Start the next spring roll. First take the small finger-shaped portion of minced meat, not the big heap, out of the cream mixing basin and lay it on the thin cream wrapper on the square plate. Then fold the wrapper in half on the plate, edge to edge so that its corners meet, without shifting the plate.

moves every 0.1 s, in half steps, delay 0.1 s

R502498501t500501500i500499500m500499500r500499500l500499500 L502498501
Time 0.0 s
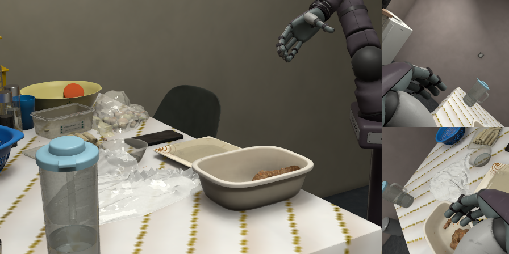C516 R578564672499532405411542516114t515476637i521609641m504609641r487610636l472611618e626527807 L686581630403521515518513598114t515524637i521391641m504391641r487390636l472389618e766518711

R493500495500500504500t500511502i500488500m500488500r500488500l501490503
R481500488504498512500t500512502l501489502
R462502477507496522500t500517501i500489500m500488500r500488500l500485501 L499500502
R445502466509496531500t500514500i500488500m500488500r500488500l500488500
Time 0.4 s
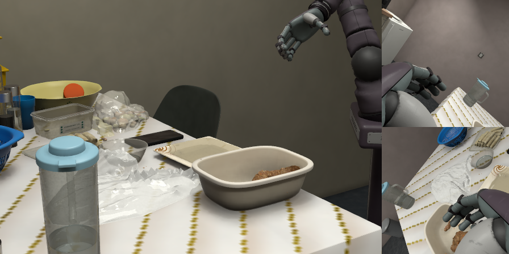C516 R576564670498533406409537515093t515489640i521597641m504597641r487598636l473598621e626525805 L687581630403521515518513598114t515524637i521391641m504391641r487390636l472389618e766518712

R433504457511494539500t500512500i500488500m500488500r500488500l500488500 L499500502
R427506450513492544500t500512500i500488500m500488500r500488500l500488500
R425510445514490546500t500510500i500488500m500488500r500488500l500489500
R427514439515486544500t500502500i500498500m500499500r500495500l500497500
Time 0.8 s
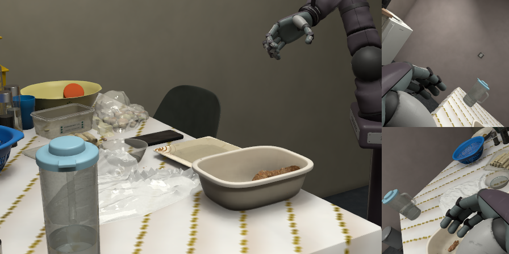C516 R564566663494539408402515513061t515505639i521582641m504582641r488582636l473581621e625518792 L686581630403521515518513598114t515524637i521391641m504391641r487390636l472389618e766518711

R430518436518484543500t500511500i500494499m500498499r500496500l500499500
R433522435520480542500t500499500i500496500m500496500r500497500l500499500
R435528434521478540500t499500500m500495500
R437536435524476537500t500497500m500496500l500498500
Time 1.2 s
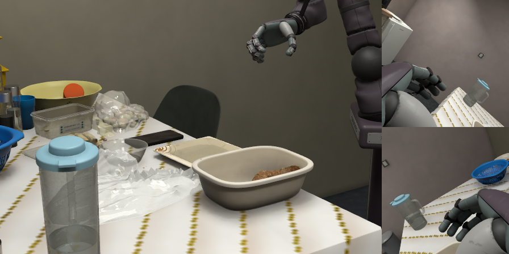C516 R553570653493547412400491503054t515508640i521576641m504577640r488577636l473580621e619514776 L686581630403521515518513598114t515524637i521391641m504391641r487390636l472389618e766518712

R439544436525474535500t500509499i500495499
R441552436526474532500t501500500i500499500m500499500
R444560440530472529500t500506500i500496500m500497500
R444566444530472527500t500496500i500503500m500499500
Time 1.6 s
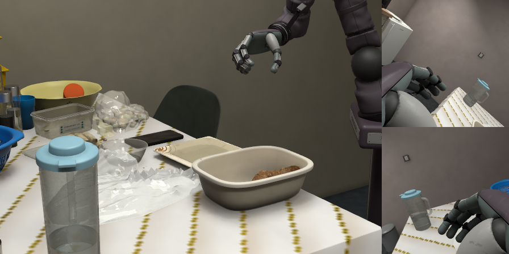C516 R544578642497558419404475485048t515511640i521573641m504575640r488577636l473579621e612514761 L686581630403521515518513598114t515524637i521391641m504391641r487390636l472389618e766518712

R444574450534470524500
R445580455534470522500i500503500m500501500
R446588462536470518500
R446596468537472514500
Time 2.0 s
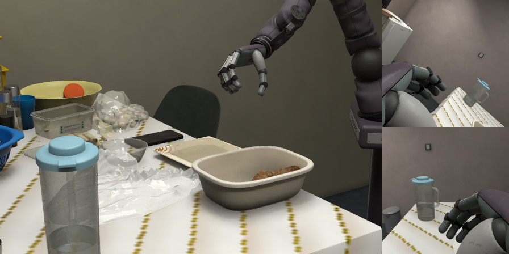C516 R535592635502573431412468464051t515509639i521575640m504575640r488577636l473579621e607517745 L686581630403521515518513598114t515524637i521391641m504391641r487390636l472389618e766518712

R445600476538474513500
R446604483537474510500
R450594491533478509500
R458580497528482506500
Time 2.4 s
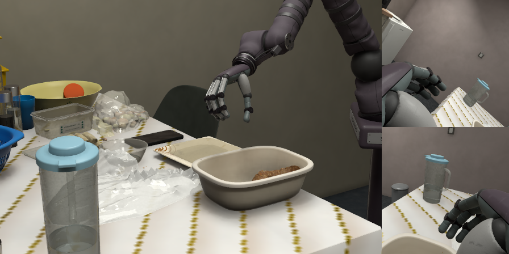C516 R527609632506586449421473445052t515509639i521575640m504575640r488577636l473579621e597525735 L686581630403521515518513598114t515524637i521391641m504391641r487390636l472389618e766518712

R472554500519488505500
R485530501
hold
hold
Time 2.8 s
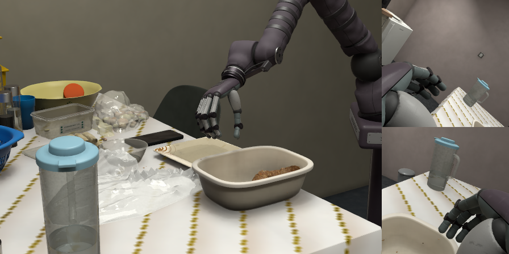C516 R523616632507590456424476439052t515509639i521575640m504575640r488577636l473579621e592529733 L686581630403521515518513598114t515524637i521391641m504391641r487390636l472389618e766518712

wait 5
R503494503
hold
hold
R504496501
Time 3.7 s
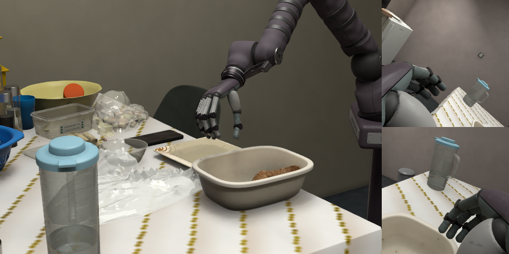C516 R523616632507590457424476439052t515509639i521575640m504575640r488577636l473579621e592529733 L686581630403521515518513598114t515524637i521391641m504391641r487390636l472389618e766518712

hold
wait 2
R505508493506502502500t500505500i500495500m500495500r500495500l500495500
R509518482509504505500t500508500
R515530472514506508500t500503500i500495500m500495500r500495500l500495500
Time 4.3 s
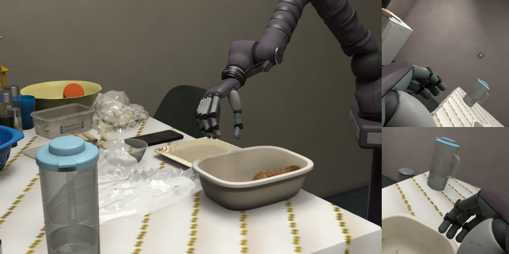C516 R523617632506590458424477439047t515511639i521573640m504573640r488574636l473576621e594529730 L686581630403521515518513598114t515524637i521391641m504391641r487390636l472389618e766518712

R516534463518508509500i500495500m500495500r500495500l500495500
R516536459519510512500t500499500
R518540453523510513500t500501500m500498500
R520552450524512516500t500500501
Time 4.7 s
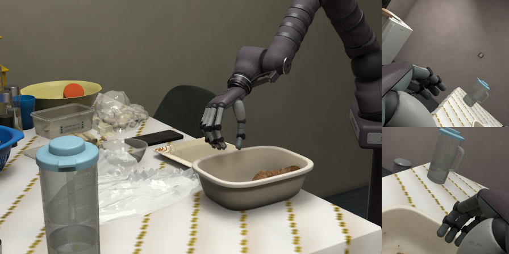C516 R525624627501594466423479440039t515513639i521567640m504567640r488568636l473570621e604531713 L686581630403521515518513598114t515524637i521391641m504391641r487390636l472389618e766518712

R519562445524512516500t500505500i500498500m500499500
R512574453520510514500t500501500i500501500m500501500
R505578465513506510500t500506499i500497500m500499500
R497580480509504505500t500501500i500501500m500501500
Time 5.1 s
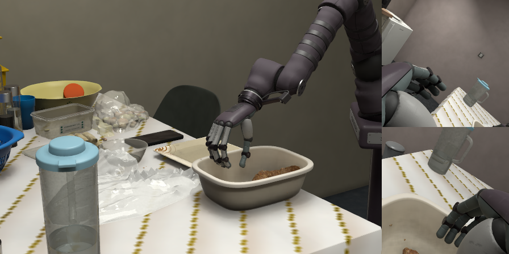C516 R527634619492597478421481442036t515516640i521566640m504567640r488568636l473570621e616541693 L686581630403521515518513598114t515524637i521391641m504391641r487390636l472389618e766518712

R495576490
R493564495
R496550499
R498534499
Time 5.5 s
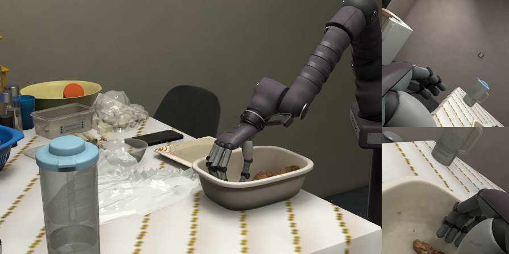C516 R527646617490598481420481443035t515517640i521567640m504567640r488568636l473570621e615549687 L686581630403521515518513598114t515524637i521391641m504391641r487390636l472389618e766518712

R499522502
hold
hold
R502506501
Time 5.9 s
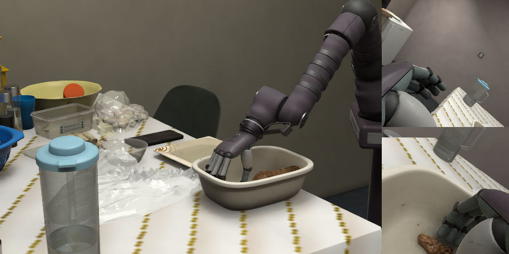C516 R526649617490598481420481443035t515518639i521567640m504567640r488568636l473570621e615550686 L686581630403521515518513598114t515524637i521391641m504391641r487390636l472389618e766518712

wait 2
R502504501t500506500i500493500m500493500r500493500l500493500
R500504500501500498500t500501500i500499500m499500500r500494500l500495500
R498506499505500493500t500505500i500498500m500499500r500495500l500495500
R496504499508500490500t500505499i500498499m500500499r500496500l500496500
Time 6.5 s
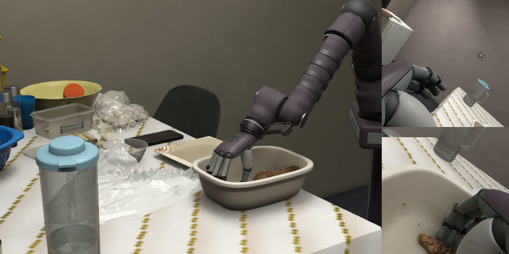C516 R526649617491598481420482443029t515520639i521564640m504565640r488562636l473565621e614550686 L686581630403521515518513598114t515524637i521391641m504391641r487390636l472389618e766518712

R496506500511500489500m500498500r500497500l500497500
R496504499511500489500m500498500
R497502501
Rt500501500m500499500l500499500
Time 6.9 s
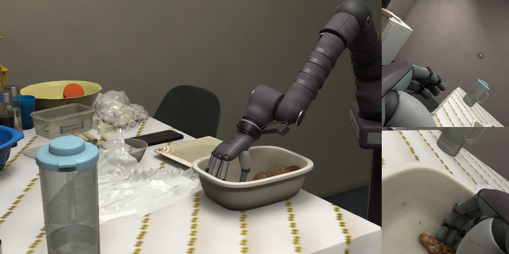C516 R526650616497599487419490442023t515525638i521561640m504563640r488559636l473562621e610551688 L686581630403521515518513598114t515524637i521391641m504391641r487390636l472389618e766518712

Ri500499500r500499500
Rt500501501
Rm500499500l500499500
Rt500502500i500499500r500499500
Ri500498500m500498500r500499500l500499500
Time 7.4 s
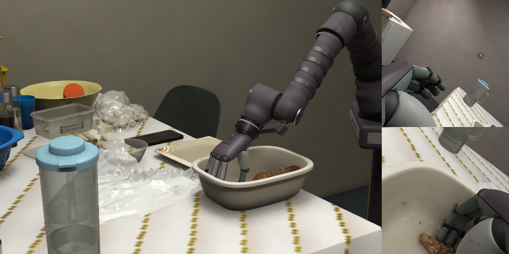C516 R526650616498599488419491442019t515527639i521560640m504562640r488558636l473560621e610551688 L686581630403521515518513598114t515524637i521391641m504391641r487390636l472389618e766518712

Rt500502500r500498500l500499500
Rt500502500l500499500
Ri500499500m500499500l500498500
Rt500502500i500499500m500499500r500499500
Ri500498500
R501498503t500502500m500499500r500499500
R501494503m500498500r500499500l500499500
R502480505497500501500t500502500i500498500r500498500
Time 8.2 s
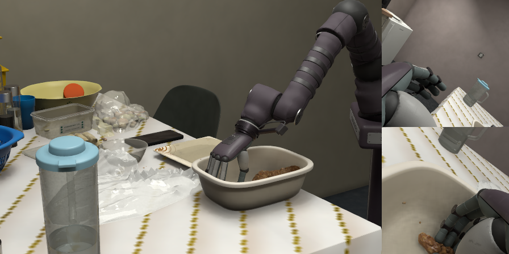C516 R526650616498599488419491442014t515529639i521558640m504559640r488555636l473558621e610551688 L686581630403521515518513598114t515524637i521391641m504391641r487390636l472389618e766518712

R505464508493498502500m500498500l500498500
R509438514483496504500t500502500i500498500r500498500
R512418520474492505500t500502500i500498500m500498500l500498500
R514402525467490507500t500502500r500498500
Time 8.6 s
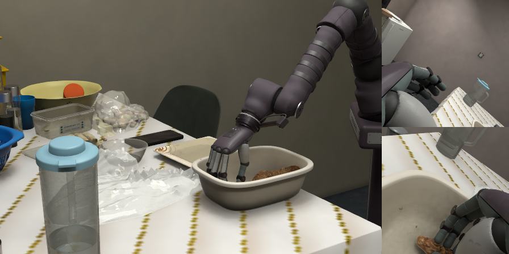C516 R527643618496598481420486441011t516531639i521556640m504557640r488553636l473556621e610544693 L686581630403521515518513598114t515524637i521391641m504391641r487390636l472389618e766518712

R515398527464488505500t500503500i500498500m500498500l500498500
R513406527466490506500i500498499r500498500
R511422521473490504500t500503499i500497499m500498499l500498500
R509448514481494504500t500503499r500498500
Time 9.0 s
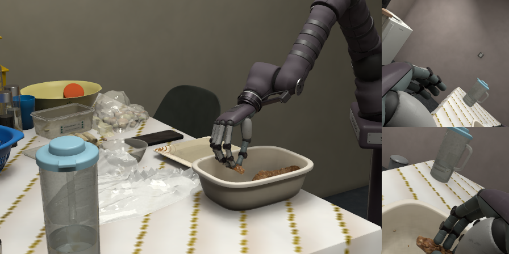C516 R528628620495593463425472441008t516532639i521554640m504555640r488551636l473553621e607533707 L686581630403521515518513598114t515524637i521391641m504391641r487390636l472389618e766518712

Rm500498500
hold
R502496501
Ri500498500l500499500
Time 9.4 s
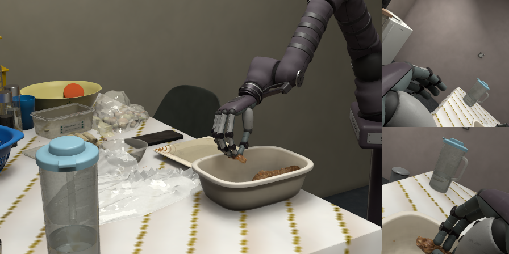C516 R529624621495591459426469441005t516534638i521553640m504554640r488550636l473552621e606531711 L686581630403521515518513598114t515524637i521391641m504391641r487390636l472389618e766518712

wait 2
Rt500502500m500499500r500499500
hold
R499498502l500499500
Rt500502500i499498500m500498500r500499500
hold
R501498503t500503499m500498499r500499500l500499500
Ri500497499r500499500
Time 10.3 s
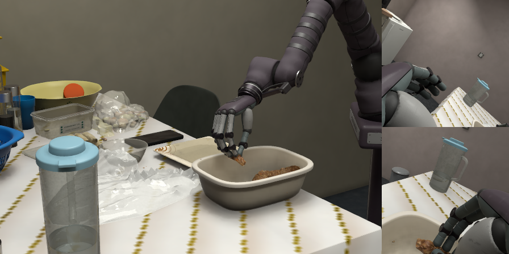C516 R529624621495591459426469441002t516535639i520551640m504552641r488548636l473551621e606531711 L686581630403521515518513598114t515524637i521391641m504391641r487390636l472389618e766518712

Rt500503499r500499500l500499500
R501498503m500499500
hold
R498498512496498500500
R494496532491494501500
R484492558483488500500e448488572
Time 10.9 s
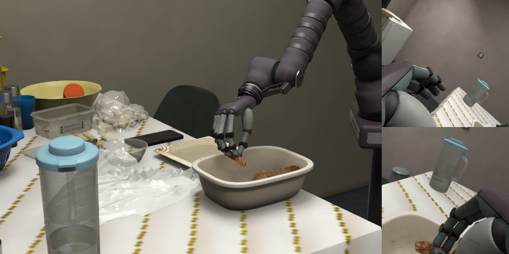C516 R529625622495591458426468441001t516535639i521551640m504552640r488547636l473550621e604530713 L686581630403521515518513598114t515524637i521391641m504391641r487390636l472389618e766518712

R478488584474482501500
R475484604465478501500
R475484615460474499500
R476484622458474499500
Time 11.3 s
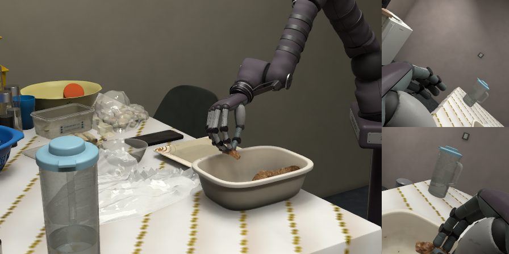C516 R524623634498584446431460440001t516535639i521551640m504552640r488547636l473550621e595529728 L686581630403521515518513598114t515524637i521391641m504391641r487390636l472389618e766517712

R477486624460472499500
R477490624467476498500
R478496622475482497500
R478506618493490495500
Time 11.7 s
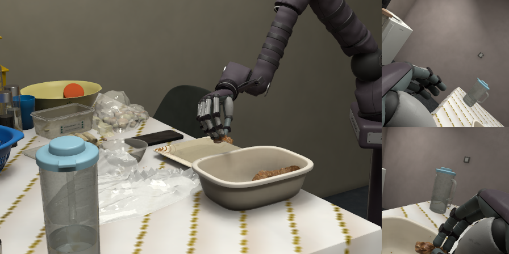C516 R520620652506572431440447440001t516535639i521551640m504552640r488547636l473550621e588531737 L686581630403521515518513598114t515524637i521391641m504391641r487390636l472389618e766518711

R477516613511500494500
R475522608526510493500
R477528605535516492500
R477532603542518493500
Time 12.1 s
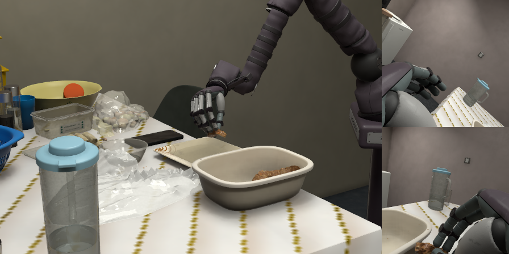C516 R516624670508575435438453438001t516535639i521551640m504551640r488547636l473550621e588529742 L686581630403521515518513598114t515524637i521391641m504391641r487390636l472389618e766518711

R475532604543518493500
R476532600543518493500
R477532598543518493500
R479528588538518496500
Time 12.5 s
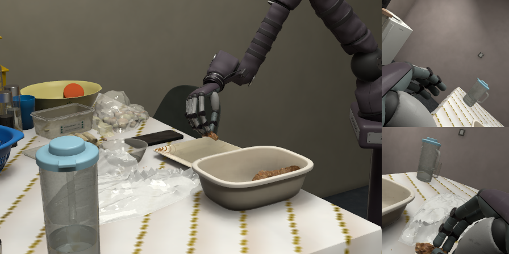C516 R512630687506588453430470435001t516535639i521551640m504551640r488547636l473550621e591526746 L686581630403521515518513598114t515524637i521391641m504391641r487390636l472389618e766518711

R482524574534514496500
R488516553524510499500
R492508531
hold
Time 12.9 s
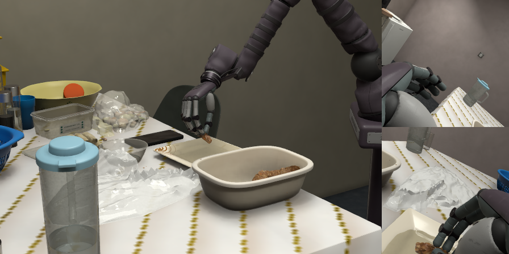C516 R509634699505595469424483437001t516535639i521551640m504551640r488547636l473550621e592525747 L686581630403521515518513598114t515524637i521391641m504391641r487390636l472389618e766518711

hold
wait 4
R504496501
hold
hold
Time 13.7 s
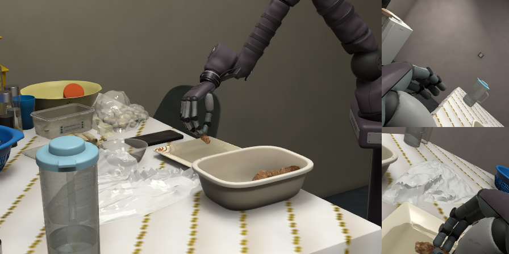C516 R509635700504595470424484437001t516535639i521551640m504551640r488547636l473550621e593525747 L686581630403521515518513598114t515524637i521391641m504391641r487390636l472389618e766518711

hold
R500510496508504501500
R495526492516506504500
R489544485526510506500
R488554482529510507500
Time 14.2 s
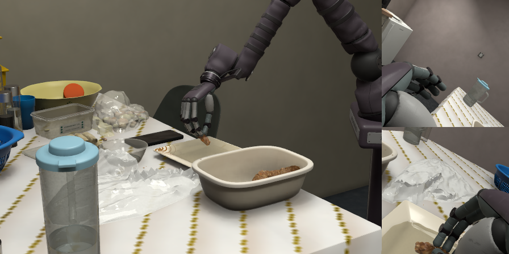C516 R508637699503597475423486438001t516535639i521551640m504551640r488547636l473550621e592526745 L686581630403521515518513598114t515524637i521391641m504391641r487390636l472389618e766518711

R492554486526508506500
R497548490518506505500
R499538497
R500530500
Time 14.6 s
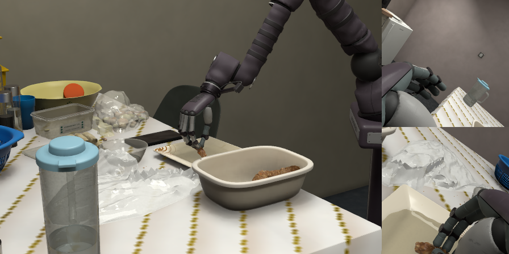C516 R506646697499599487421492440001t516535639i521551640m504551640r488547636l473550621e590529739 L686581630403521515518513598114t515524637i521391641m504391641r487390636l472389618e766518711

Rt500499500i500501500m500502500r500503500l499503500
R502508501t499493501i500506500m500506500r500510500l500507500
Rt499489501i500509501m500508500r500509499l500512500
Rt500489501i500508501m500507500r500510500l500510500
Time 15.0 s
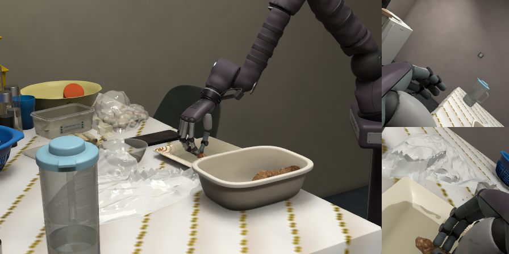C516 R506649697499599488420492440008t515532639i521554640m504555640r488553636l473555621e589530737 L686581630403521515518513598114t515524637i521391641m504391641r487390636l472389618e766518711

Rr500506500l500507500
hold
Rt500499500
Rt500501500
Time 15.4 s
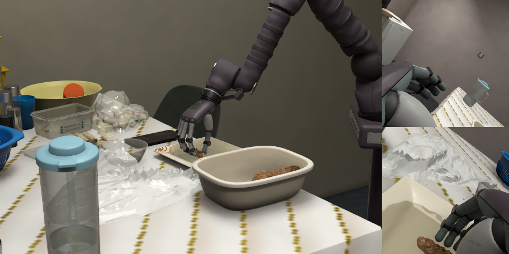C516 R506649697499599488420492440023t515523640i521560641m504561640r488561636l473564621e589530737 L686581630403521515518513598114t515524637i521391641m504391641r487390636l472389618e766518711

R503494503t500501500
R503488503
R503480503
R503474503
R505470504
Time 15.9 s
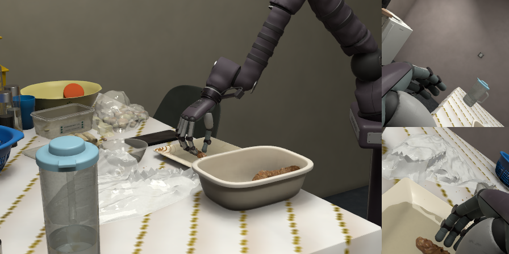C516 R507647697499599488420492440022t515524640i521560641m504561640r488561636l473564621e590529738 L686581630403521515518513598114t515524637i521391641m504391641r487390636l472389618e766518711

R505470504
R504478501
R502486501
R502492501
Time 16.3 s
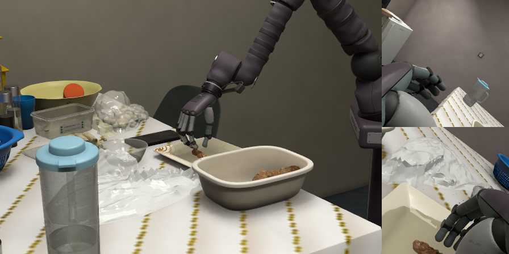C516 R507644698499599488420492440022t515524640i521560641m504561640r488561636l473564621e591527741 L686581630403521515518513598114t515524637i521391641m504391641r487390636l472389618e766518711

hold
hold
hold
R509498505499498491500
R518496509500496483500
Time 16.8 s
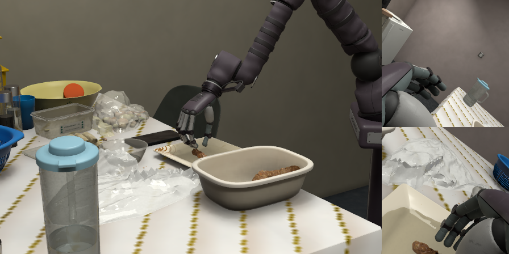C516 R507643698499599488420492440022t515524640i521560641m504561640r488561636l473564621e591527741 L686581630403521515518513598114t515524637i521391641m504391641r487390636l472389618e766518711

R527496513499496474500e493502523
R535498516500496468500
R540504518499494463500
R540512520500494461500
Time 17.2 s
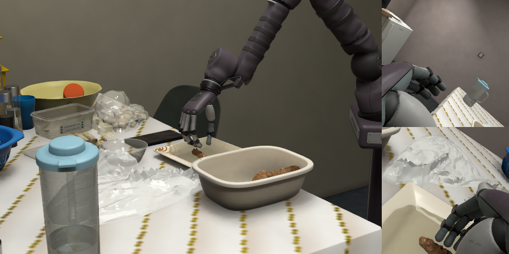C516 R511643699512598488421502438022t515524640i521560641m504561640r488561636l473564621e590528744 L686581630403521515518513598114t515524637i521391641m504391641r487390636l472389618e766518711

R532522517500496466500
R523530513501498475500
R514530508500498483500
R507524505
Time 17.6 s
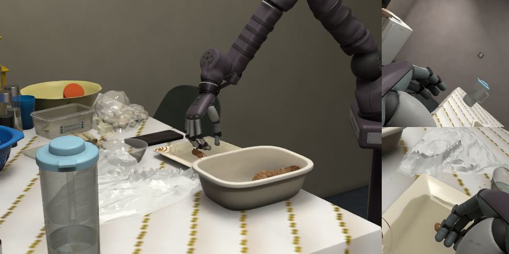C516 R517646701529595489424516437022t515524640i521560641m504561640r488561636l473564621e587531742 L686581630403521515518513598114t515524637i521391641m504391641r487390636l472389618e766518711

R509514504502500494500
R516508502505500493500
R525504503505500493500
R531502503505500493500m500500501
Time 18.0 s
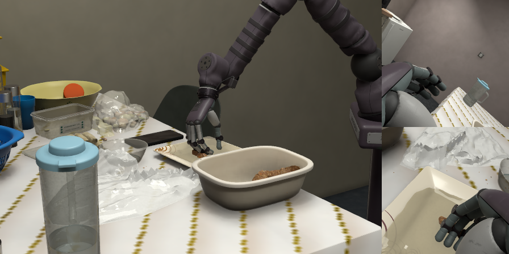C516 R518649702533594490425520437022t515524640i521560641m504560640r488561635l473564621e586532741 L686581630403521515518513598114t515524637i521391641m504391641r487390636l472389618e766518711

R533502504r500501501
R533502504
R525502503
hold
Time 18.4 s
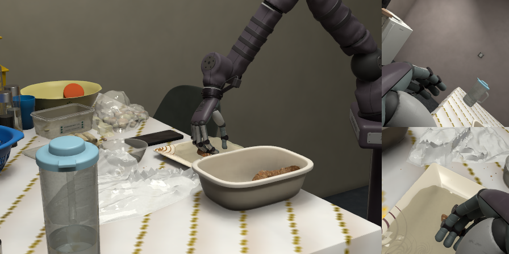C516 R523649702535593491425522437022t515524640i521560641m504560641r488561636l473564621e588530742 L686581630403521515518513598114t515524637i521391641m504391641r487390636l472389618e766518711

hold
Rm501501500
R506502502501498498500
hold
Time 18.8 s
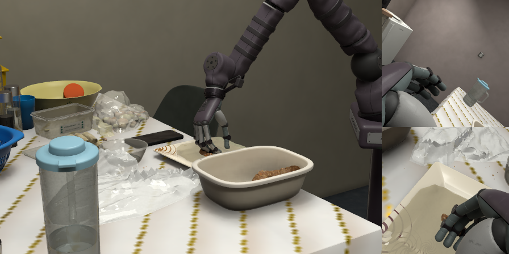C516 R524649702535593492426522437022t515524640i521560641m505560640r488561636l473564621e588530742 L686581630403521515518513598114t515524637i521391641m504391641r487390636l472389618e766518711

Rr499501501
R504502501501500498500
R504498501m499500500
R506492502500500500500
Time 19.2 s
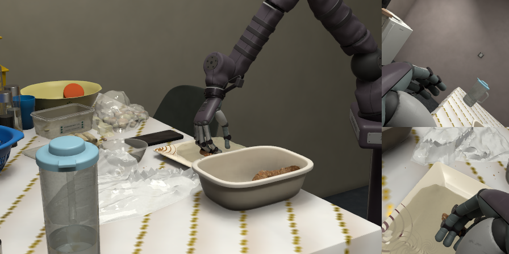C516 R524648702535593492426523437022t515524640i521560641m505561641r487561636l473564621e588530742 L686581630403521515518513598114t515524637i521391641m504391641r487390636l472389618e766518711

R505488504
Re509494488
Re510498474
R502496501r501499499e511500461
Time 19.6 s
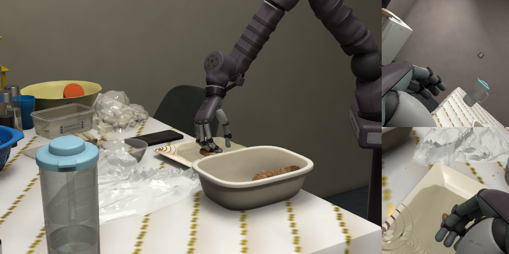C516 R524647702535593492426522437022t515524640i521560641m504561640r487562637l473564621e590529741 L686581630403521515518513598114t515524637i521391641m504391641r487390636l472389618e766518711

Re510502457
Re512504453
Re513506449
Re514508443
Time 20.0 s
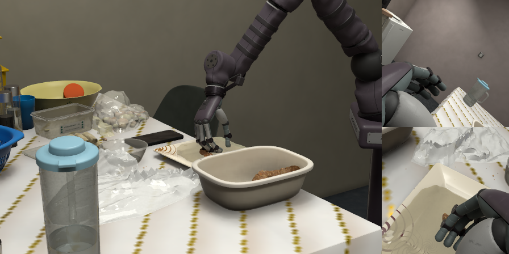C516 R524647702535593492426523437022t515524640i521560641m504561640r488561636l473564621e591529734 L686581630403521515518513598114t515524637i521391641m504391641r487390636l472389618e766518711

Re515512439
Re515516433
Re517520429
R502496501499500502500e517526423
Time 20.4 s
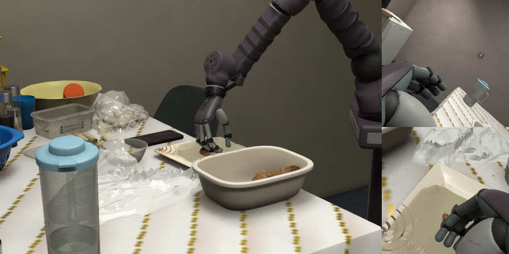C516 R524647702535593492426523437022t515524640i521560641m504561640r488561636l473564621e593532724 L686581630403521515518513598114t515524637i521391641m504391641r487390636l472389618e766518712

Re519532419
Re518540415
Re516548414
Re516556414
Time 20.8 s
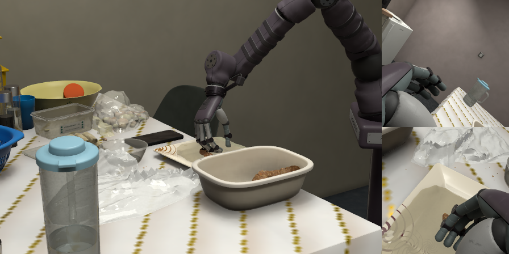C516 R524647702535593491426522437022t515524640i521560641m504561640r488561636l473564621e596537711 L686581630403521515518513598114t515524637i521391641m504391641r487390636l472389618e766518712

Re516564414
Re516572416
Re514578420
Re513584423
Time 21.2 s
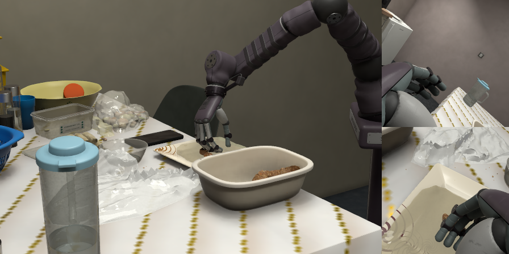C516 R524647702535593492426522437022t515524640i521560641m504561640r488561636l473564621e599547698 L686581630403521515518513598114t515524637i521391641m504391641r487390636l472389618e766518712

Re510590429
Re508596435
Re508600441
R505494504497500503500t500494500i500506500m500506500r500506500l500506500e510586452
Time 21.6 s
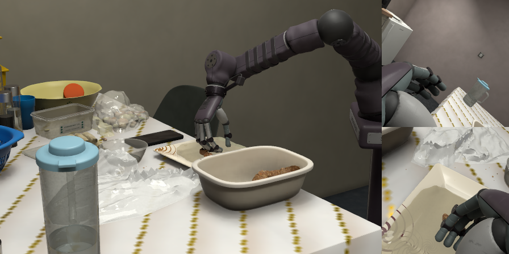C516 R524647702535593492426522437022t515524640i521560641m504561640r488561636l473564621e601562687 L686581630403521515518513598114t515524637i521391641m504391641r487390636l472389618e766518712

R513486511494500510500e517550468
R521480519488500521500e525512480
R531476525481500531500e533486487
R538478530479500537500
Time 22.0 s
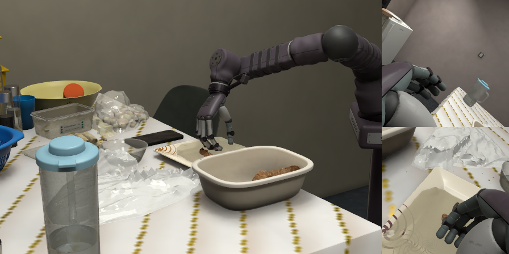C516 R526645704526596486424511436033t515518640i521566641m504566641r488567636l473569621e604567682 L686581630403521515518513598114t515524637i521391641m504391641r487390636l472389618e766517712

R541480533478500541500
R542480536478500541500
R542482536477500543500
R542484536477500543500e504486506
